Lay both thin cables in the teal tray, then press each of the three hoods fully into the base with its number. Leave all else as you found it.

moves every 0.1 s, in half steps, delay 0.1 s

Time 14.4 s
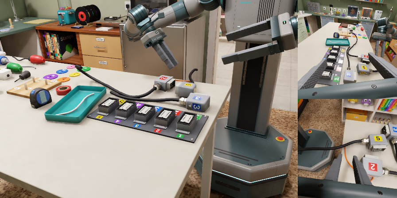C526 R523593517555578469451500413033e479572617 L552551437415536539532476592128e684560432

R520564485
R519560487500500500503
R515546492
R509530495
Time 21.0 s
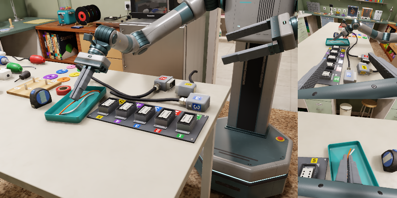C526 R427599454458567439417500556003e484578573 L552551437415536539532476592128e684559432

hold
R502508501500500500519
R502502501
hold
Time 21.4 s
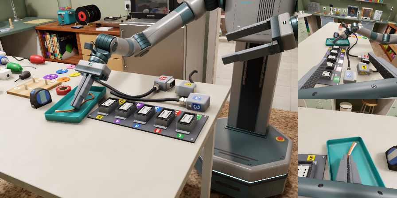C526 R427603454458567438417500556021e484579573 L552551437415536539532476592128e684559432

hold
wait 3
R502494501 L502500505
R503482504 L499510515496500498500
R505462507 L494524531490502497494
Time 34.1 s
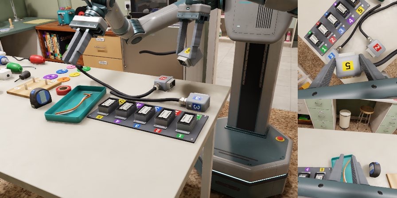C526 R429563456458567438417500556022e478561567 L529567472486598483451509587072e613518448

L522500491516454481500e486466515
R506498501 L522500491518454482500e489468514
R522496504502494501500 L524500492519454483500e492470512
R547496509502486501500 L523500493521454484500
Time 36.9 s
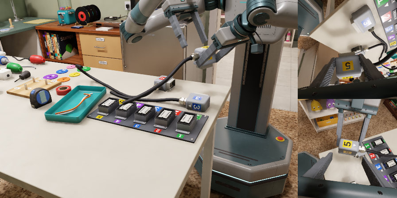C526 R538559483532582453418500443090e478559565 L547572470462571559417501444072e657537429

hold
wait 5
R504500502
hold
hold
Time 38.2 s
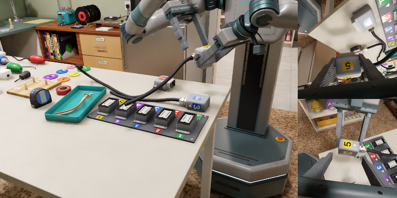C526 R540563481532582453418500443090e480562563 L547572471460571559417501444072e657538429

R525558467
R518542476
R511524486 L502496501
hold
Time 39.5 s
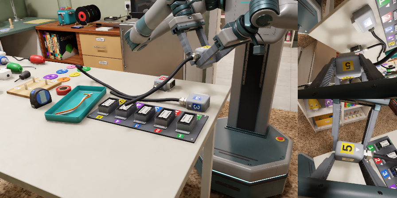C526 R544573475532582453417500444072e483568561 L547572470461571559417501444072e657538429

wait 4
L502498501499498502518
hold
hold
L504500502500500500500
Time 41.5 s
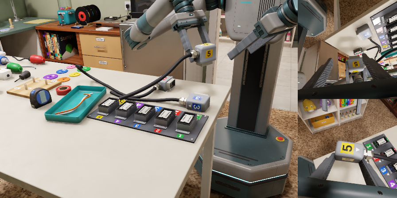C526 R543570475525583450411500455072e482565559 L569559451460570559418500443090e678532427

R488490501499550502500e497468483
R488492501501552503500e491456482
R487492500501552503500e485438484
R487492500501552503500e485428481
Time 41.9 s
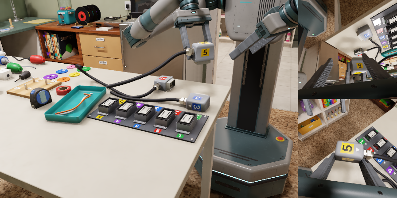C526 R541569475510583446402499481072e482559556 L570559450460570559418501443090e678532427

R482490500501552503500e485418481
R480490499501552503500e488412479
R479492501502552501500e493410477
R478492500502552501500e496410476
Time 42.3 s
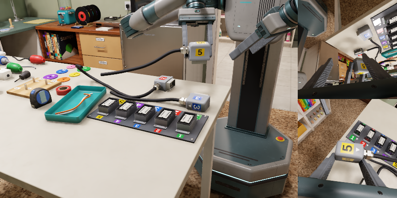C526 R539568474496584446400499506072e480550553 L570559450460570559418501443090e678532427

R476492499502552501500e502410472
R474492499501554503500e506408469
R471492500501554503500e508406470 L502498501
R468492498501554503500e509406476
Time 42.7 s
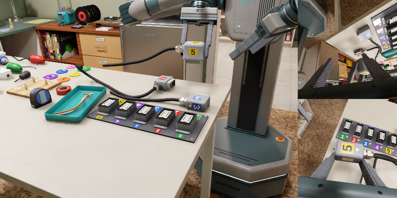C526 R535568473478584451407498538072e480531548 L570559450460570559418501443090e678532427

R465492499502552501500e516408477
R463494498502552501500e517410479
R461494497502552501500e521410479
R458494495502554501500e523412480
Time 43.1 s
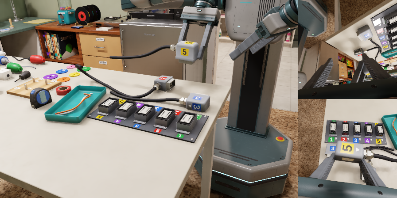C526 R529567473465585461422497563072e482517545 L570559450460570559418501443090e678532427

R453496495502554501500e524418483
R450496494502552501500e525424485
R445498494500552500500e523446484
R444498493500552500500e524454483
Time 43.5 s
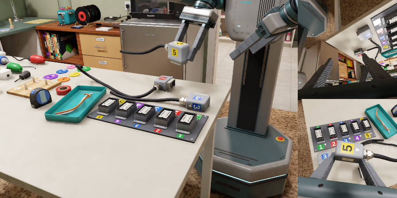C526 R522567471455586473444497583072e486505542 L570560450460570559418501443090e678532427

R439500493500552500500e521464484
R435500491503554499500e520472481
R434502490503552499500e523470480
R430502489503552499500e522480477
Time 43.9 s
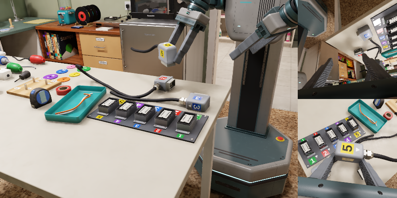C526 R512568470451586488471496595072e489499540 L570559450460570559418501443090e678532427

R426504487500552500500e518494477
R421508484500552500500e515510474
R414512481500552500500
R403516476500552500500
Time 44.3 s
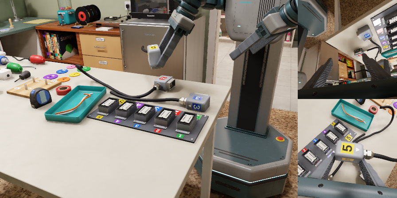C526 R500569467450587504499495600072e491499537 L570559450460570559418500443090e678532427

R394520471500552500500
R385528467500550500500
R383538462500544500500
R381552456500538500500
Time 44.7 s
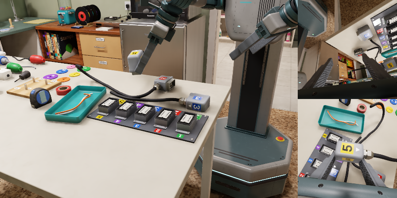C526 R483574462455587518528495596072e494505531 L570559450460571559418500443090e678532427

R390560456499528502500
R403564458501520503500
R424560464501512503500
R447548472
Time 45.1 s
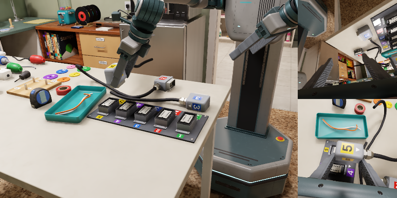C526 R466583454459588526543494590072e501516521 L570559450460571559418501443090e678532427

R468534483
hold
hold
R499500502499500502500
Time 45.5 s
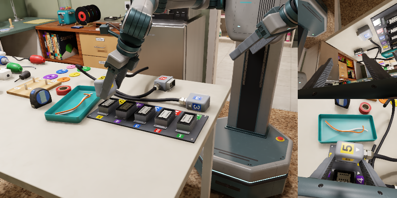C526 R460589451459587526545494589072e504520517 L570559450460570559418501443090e678532427

hold
hold
hold
R503496504503500499500
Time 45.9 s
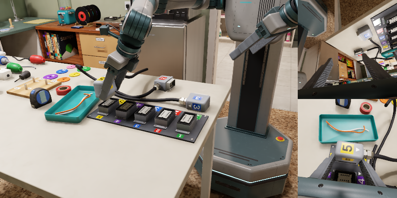C526 R460589451459587526545495589072e504520517 L570559450460570559418501443090e678532427

hold
L498498504
hold
hold
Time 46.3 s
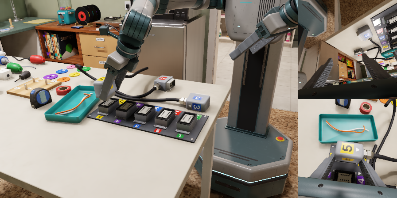C526 R460589451459587527545494589072e505520517 L570559450460570559418501443090e678532427

hold
hold
R500512504
R499526506
R501534507502500501500
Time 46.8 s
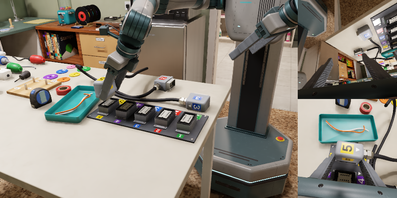C526 R460590451459587527545494589072e505522516 L570559450460570559418501443090e678532427

R501526507 L501498503
R502514505
R502506505
R505500509501500503500
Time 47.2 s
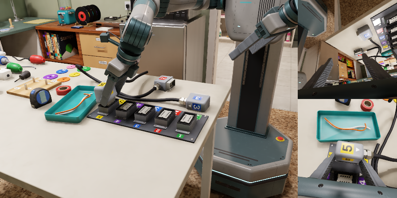C526 R460595451459587527545494589072e505524516 L570559450460570559418501443090e678532427

R506500510500500504500
R506504510499500511500
R505508507499500515500
R505514504501500516500
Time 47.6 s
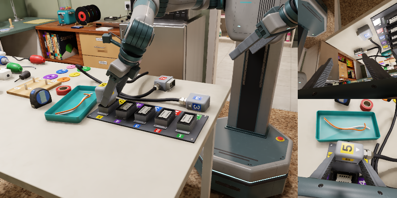C526 R460596452456586526545496589072e503523518 L570559450460570559418501443090e678532427

R505518504501500516500
R503518504
hold
hold
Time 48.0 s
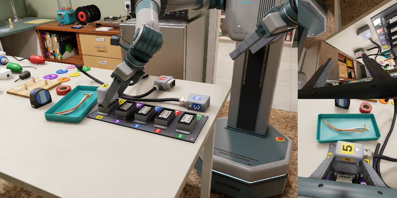C526 R461597452448581526545500589072e504524518 L570559450460570559418500443090e678532427

hold
hold
R504518502
R506524501
R507530499
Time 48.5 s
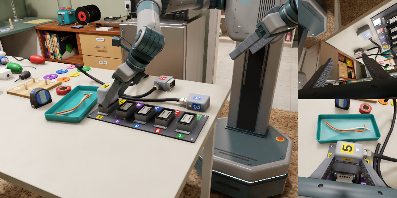C526 R461597452447581527545500589072e505524517 L570559451460570559418500443090e678532427

R510536498
R510538498
R509534500
R504518502
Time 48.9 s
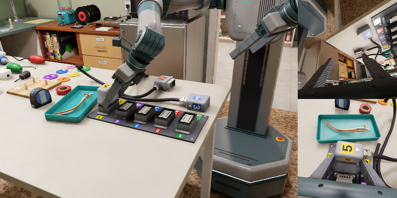C526 R461597452447580527545500589072e506525516 L570559451460570559418500443090e677532427

R500504504498500495518 L496500500
R500500504
R495492506
L502494505
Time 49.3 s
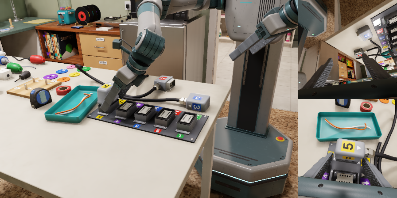C526 R461599451448581527545499589090e504525517 L569560450460570559418501443090e678532427

R505482504 L504494506
R523462493
R537432482
R526406488
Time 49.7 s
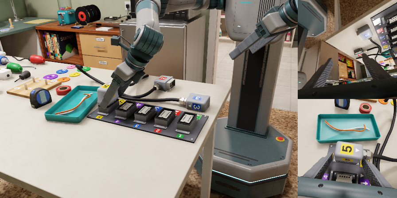C526 R462595451449582527546500589090e505522517 L570559450460570559418500443090e678532427

R500396504
R466416524
R446444534
R450472529
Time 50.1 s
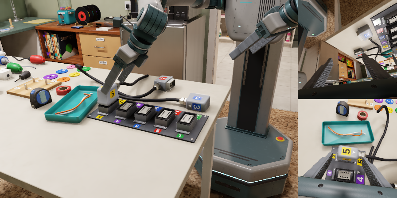C526 R463581451448582526545500589090e504515518 L570559450460570559418500443090e678532427

hold
hold
R498496504500500500460
R501496503500500500460
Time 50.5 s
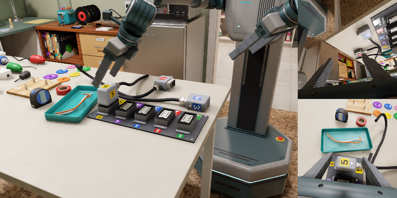C526 R456578454449582527546500589090e502513521 L570559450460570559418501443090e678532427

R501498503500500500460
R501498503500500500470
hold
hold
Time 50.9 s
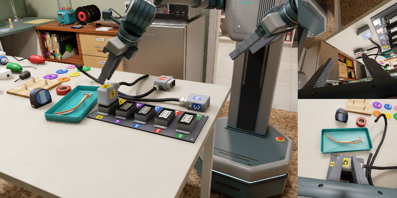C526 R456578454449582527546499589020e502513521 L570559450460570559418501443090e678532427

R503502504
R504512506
R504526506
R506540505
R511548501
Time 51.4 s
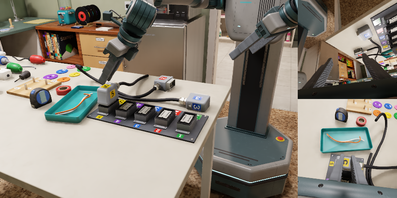C526 R457580454449582527546499589020e501515521 L570559450460570559418500443090e678532427

R514550498
R514560498
R512562499
hold
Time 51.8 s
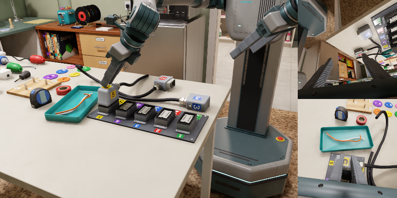C526 R458582454446580526546501589020e502516520 L570559451460570558418500443090e677532427

hold
L495502497
hold
hold
